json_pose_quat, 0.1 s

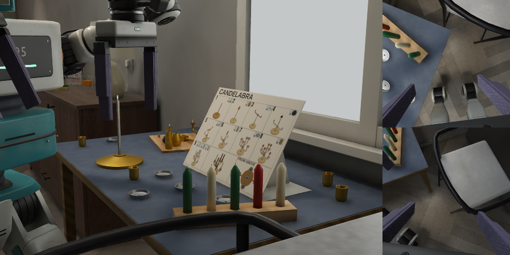R 427 -235 307, 34 19 -92, 48 -88 0, 128. L 439 23 270, 0 0 -100, 0 -100 0, 128. Base. Camera 977 -652 401, -50 84 -19, 86 51 0
{"right": {"position": [0.427, -0.235, 0.307], "rotation": [0.050, -0.949, -0.243, -0.193], "gripper": 0.128}, "left": {"position": [0.439, 0.023, 0.270], "rotation": [0.000, -1.000, 0.000, 0.000], "gripper": 0.128}, "base": [0.000, 0.000, 0.000]}

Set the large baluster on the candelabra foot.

{"right": {"position": [0.428, -0.234, 0.306]}, "left": {"position": [0.440, 0.023, 0.269]}, "base": [0.003, 0.000, 0.036]}
